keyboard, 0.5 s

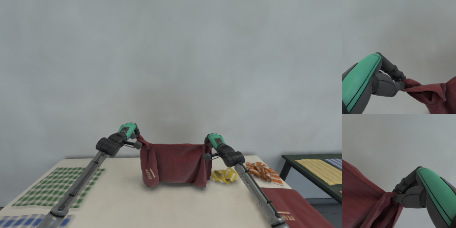R 218 402 585, -8 71 70, -9 -70 71, 0, tips 15 42 125, 22 55 127, 2 50 126, -13 47 122, -27 49 109. L -192 328 563, 8 72 69, -9 69 -71, 0, tips 14 -40 124, 23 -52 126, 5 -52 126, -12 -46 122, -27 -48 109. Base. Head 0 20. Camera 1554, 0 34 94, 100 0 0

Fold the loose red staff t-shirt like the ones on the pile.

R> f53 s50 k9 q1 l1 L> d1 f57 s60 k9 e1 j1
